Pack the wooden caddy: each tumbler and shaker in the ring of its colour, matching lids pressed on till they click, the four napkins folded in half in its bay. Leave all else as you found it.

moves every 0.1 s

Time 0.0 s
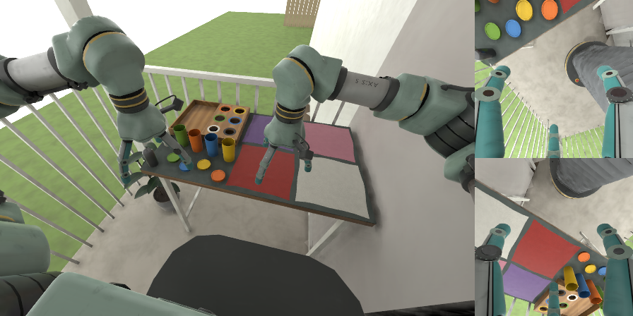C547 R529594338500600500403500523142t500418647i571541647m429541647e592544309 L452584331500600500597500477142t500582647i571459647m429459647e386540314 E513546

R500500499 L500500499t500499500i499501500m501501500
L499501500t500491500i492505500m508505500
L498502502500499500500t500488500i490506500m510506500
L495505507500498500500t500489500i490505500m510505500
L491507512500497500500t500492500i491505500m509505500
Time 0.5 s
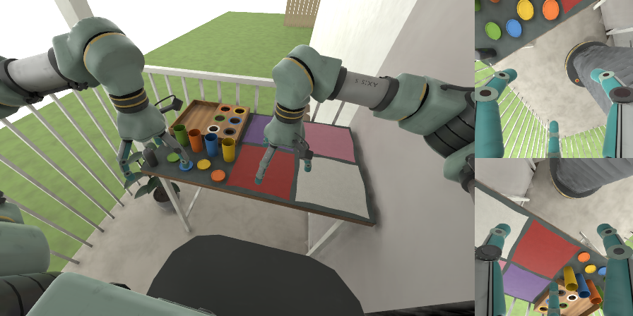C547 R529594338500600500403500523142t500418647i571541647m429541647e592543309 L451585332500600500598500478125t500571647i561465647m439465647e385541314 E513546

L486511518500496500500t500494500i490505500m510505500
L482514524501495500500t500495500i490506500m510506500
L479517529501494500500t500495500i491506500m509506500
L476519532501494500500t500493500i490506500m510506500
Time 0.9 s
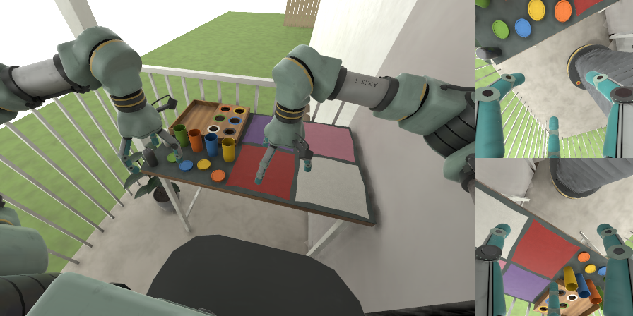C547 R529594338500600500403500523142t500418647i571541647m429541647e592543309 L445589340500600500599500483104t500563647i550471647m450471647e383543311 E513546

L474520534500493500500t500492500i491505500m509505500
L474521535500493501500t500492500i496502500m504502500
L474521535500493501500t500492500i497502500m503502500
L474521535501493500500t500496500i499500500m501500500
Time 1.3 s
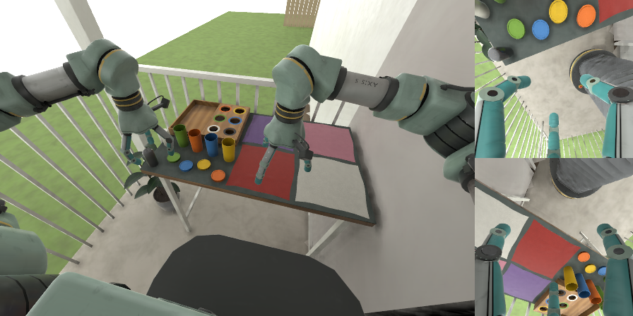C547 R529594338500600500403500523142t500418647i571541647m429541647e592543309 L436596352500600499600500492086t500554647i543475647m457475647e381547310 E513546

L474520535501493500500t500494500i486508498m514508498
L473520535501493500500t500499500i499500500m501500500
L474520535501493501500t500493499i493504499m507504499
L474521535501493501500t500498500i506497501m494497501
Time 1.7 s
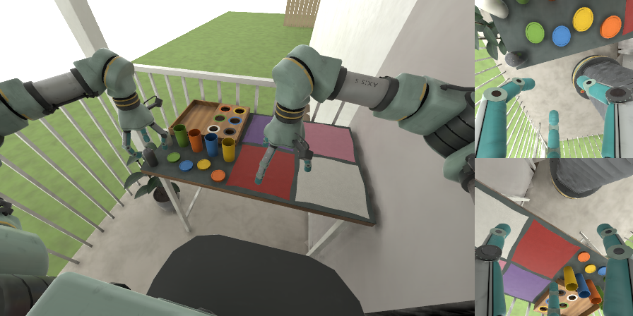C547 R529594338500600500403500523142t500418647i571541647m429541647e592543309 L427603365500600499600500500074t500549647i537478646m463478646e382549311 E513546

L475520534501493500500
L477519532501493500500t500501500i505497500m495497500
L480516527501494500500
L483513522501495501500
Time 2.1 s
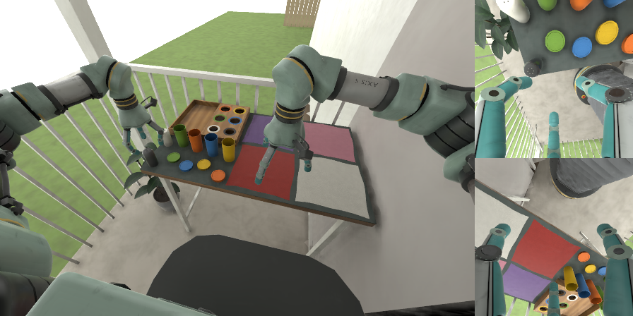C547 R529594338500600500403500523142t500418647i571541647m429541647e592543308 L419610376500600499600500509079t500548647i541476647m459476647e385552315 E513546

L487510517
L491507511500498500500
L495504506
L499501502501499500500
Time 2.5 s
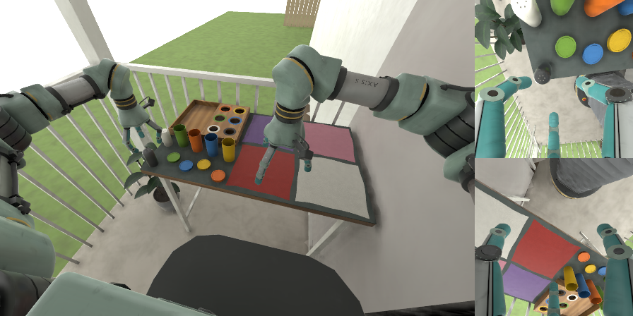C547 R529594338500600500403500523142t500418647i571541647m429541647e592543308 L415613381500600499599500511080t500548647i541476646m459476646e387553317 E513546

hold
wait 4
L501499498
hold
hold
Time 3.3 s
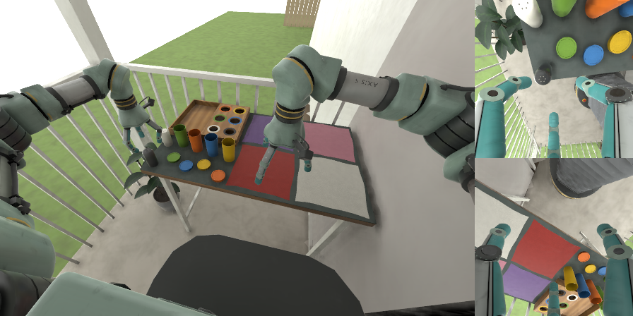C547 R529594337500600500403500523142t500418647i571541647m429541647e592543308 L415613381500600500599500512080t500548647i541476646m459476646e387553317 E513546

hold
L500501499t500495500i496503500m504503500
L498503500
L496506501t500495500i496503500m504503500
L494510503t500495500i496502500m504502500
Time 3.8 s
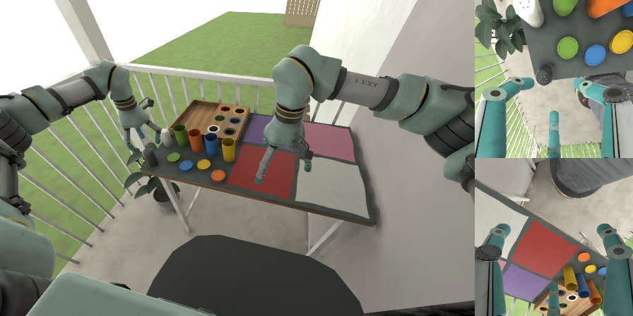C547 R529594338500600500403500523142t500418647i571541647m429541647e592543309 L414615382500600500599500512071t500543647i538479646m462479646e387554317 E513546

L491515505t500499500i499500500m501500500
L489519506t500491498i489506498m511506498
L490523505t500498500i497501500m503501500
L492526504t500491499i489506498m511506498
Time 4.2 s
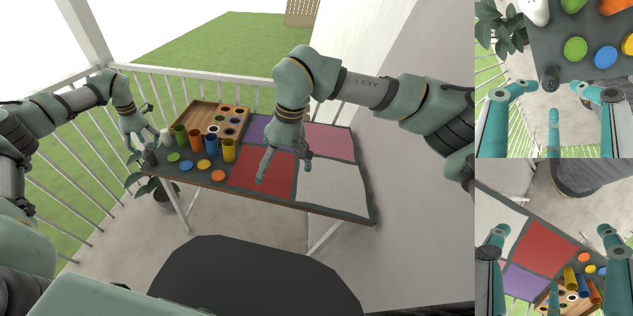C547 R529594338500600500403500523142t500418647i571541647m429541647e592543308 L411620384500600500599500512057t500537646i531482646m469482646e387556317 E513546

L495527503t500502501i502499501m498499501
L497526501
L499523500i505497501m495497501
L500518499
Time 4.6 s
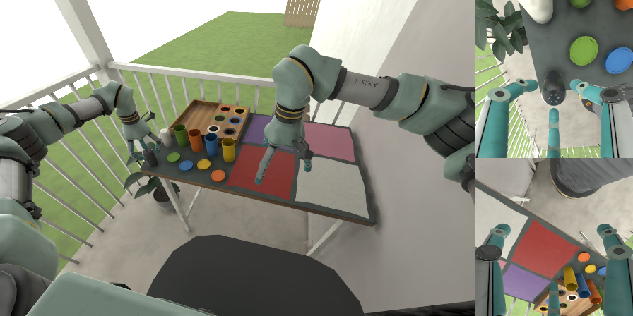C547 R529594337500600500403500523142t500418647i571541647m429541647e592543308 L409630385500600500599500512060t500538647i533481646m467481646e388561318 E513546

L501513499
L501508499
hold
hold
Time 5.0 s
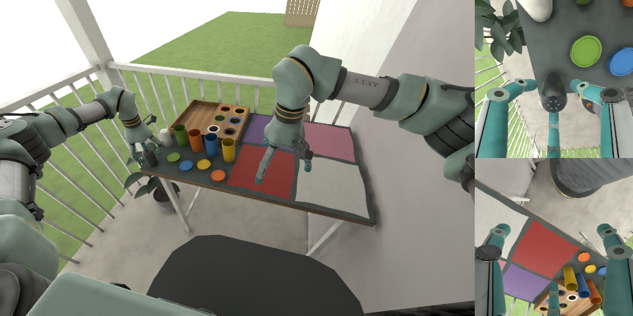C547 R529594338500600500403500523142t500418647i571541647m429541647e592543308 L409633385500600500599500512061t500538647i534480646m466480646e389563318 E513546

hold
Lt500496500i497502500m503502500
Lt500495500i496502500m504503500
Lt500495500i496502500
Lt500495500i496502500m504502500
Lt500495500i496502500m504502500
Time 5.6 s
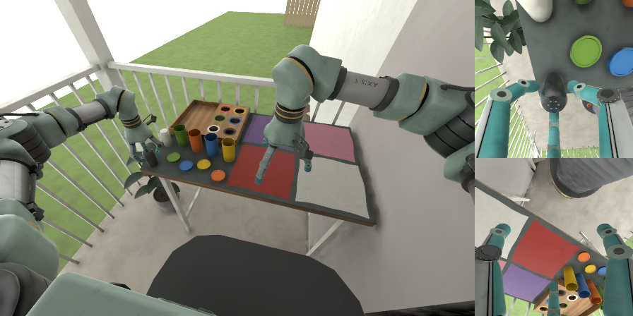C547 R529594338500600500403500523142t500418647i571541647m429541647e592543308 L409633385500600500599500512052t500533647i530483646m470483646e389563318 E513546

Lt500495500i496503500m504502500
Lt500495500i496503500m504502500
Lt500495500i496503500m504502500
Lt500495500i496502500m504502500
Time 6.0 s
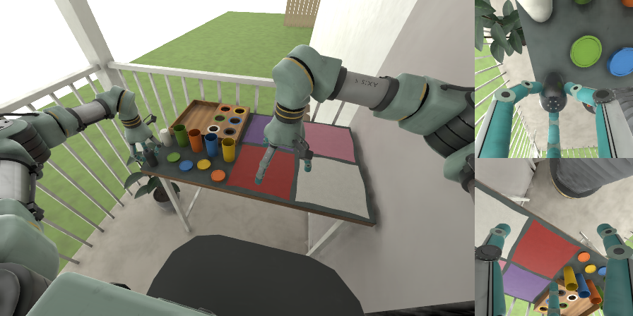C547 R529594338500600500403500523142t500418647i571541647m429541647e592543308 L409633385500600500599500512042t500528647i526485646m474485646e389563318 E513546

Lt500501500i500500501m504502500
Lt500498500i499501500m501501500
Lt500493498i492505497m507504498
Lt500488496i487508494m511506495
